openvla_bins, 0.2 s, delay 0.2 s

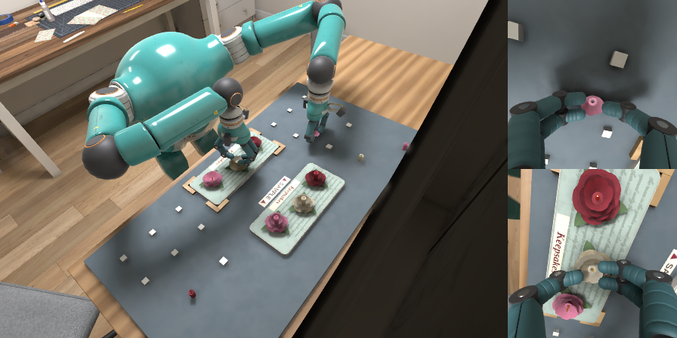R -47 -26 896, 6 64 76, 93 24 -28, 18, tips 0 -20 130, 12 15 131, -12 15 131. L 194 -108 982, 8 64 77, -48 70 -53, 19, tips 0 21 129, 12 -16 130, -12 -16 130. Base. Camera 715, -7 -64 -77

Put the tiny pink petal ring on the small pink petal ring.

128 128 128 128 128 128 36 128 126 128 128 131 129 128 129 129 126 125 122 128 128 128 33 128 128 128 128 128 128 128 128 128 128 128 128
